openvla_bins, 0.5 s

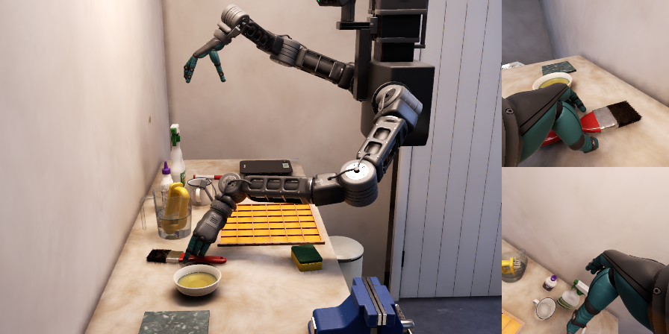R -153 -297 1774, 1 95 30, -100 3 -6, 96, tips 15 -12 123, 21 106 124, 4 106 125, -13 107 122. L -172 242 1475, -48 81 33, 15 -29 94, 38, tips 15 -10 124, 16 -83 126, 6 -43 75, -10 -40 66. Camera 702, -1 -95 -31

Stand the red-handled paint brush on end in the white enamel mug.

128 128 128 128 128 128 255 128 128 128 128 128 128 128 128 128 128 128 128 127 135 129 128 128 128 98 128 127 128 128 128 128 128 128 128 128 128 128
